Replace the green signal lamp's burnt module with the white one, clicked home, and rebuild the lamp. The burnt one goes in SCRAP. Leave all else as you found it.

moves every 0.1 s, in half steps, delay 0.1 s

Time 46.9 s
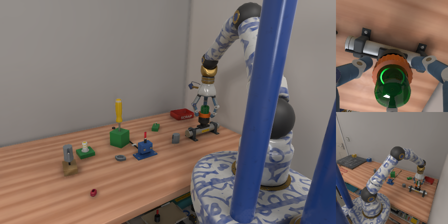C519 R551595523500600500593500537061t500462647i533519647m466519646e567489455

R500500500500480500500t500504500i500499500m503498500
R500498500502462500500t500505500i501500500m499500500
R500498500502434500500t500505499i493495498m507497498e524500505
R500498500500412500500t500511497i483490495m516492495
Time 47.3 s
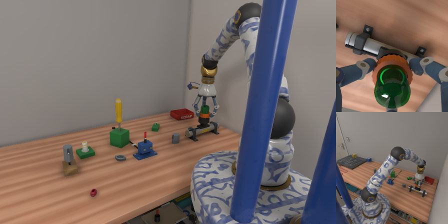C519 R551595523500600500586500551055t500466647i532519647m469517647e568489455

R502498502500400500500t500515494i478487491m524488491
R502498500500396500500i479489492
R500498500502396498500
R500498502502398498500t500515495
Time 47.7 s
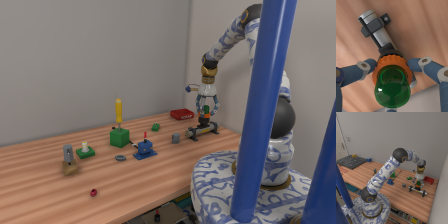C519 R551595523500600500532500595052t500467646i530517646m470516646e574490457

R500496500500400500500
R500496500500398500500e534512506
R500496502500398500500
R500496502502396498500
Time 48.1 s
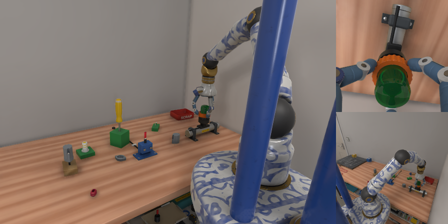C519 R551595523500600500459500591052t500467646i530517646m470516646e580492458

R500496500502396498500
R500496500502396498500
R500496500500398500500
R500494500500398500500i479491492m522490491e532516508
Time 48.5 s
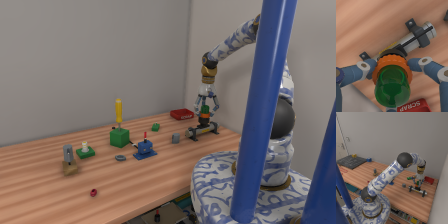C519 R551595523500600500407500537052t500467646i530516646m470516646e586494459

R500498500502398498500
R500500500502396498500
R500500498500396498500
R500500500500398500500
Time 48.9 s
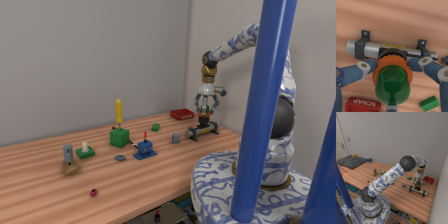C519 R551594523500600500407500463051t500467646i530517646m470517646e592497461

R500498500500398500500
R502498500502402500500e528522509
R500500498502418500500
R500500500500438500500
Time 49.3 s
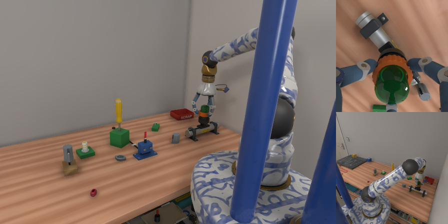C519 R551594523500600500456500410051t500467646i530517646m470517646e597501462

R500500500500466498500i478492492
hold
hold
hold
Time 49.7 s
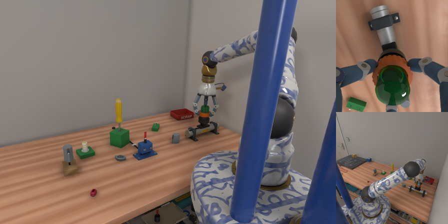C519 R551594523500600500484500401051t500467646i529517646m470517646e599503463

R500498500500498500500t500507498i489495497m512495497
R500498500500496500500t500499500i500499500m501500500
Ri501500500m499500500
R500498500t500498500i501501500m499500500
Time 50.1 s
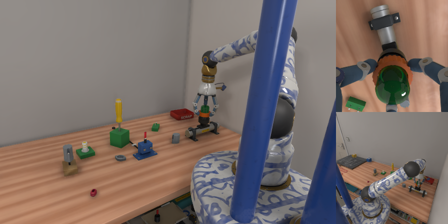C519 R551594523500600500486500401053t500467646i530518646m469517647e599503463

R500490500t500498500i501501500m499501500
R500480498500502500500t500498500i502501500m498501500
R500476498t500497500i502502500m498502500
R500478500500502500500i502501500
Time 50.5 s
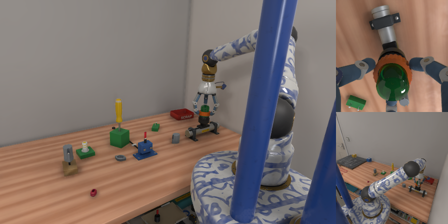C519 R551592523500600500485500401058t500464646i532519647m467518647e599502463

R500486500t500498500
Rt500498500
hold
hold
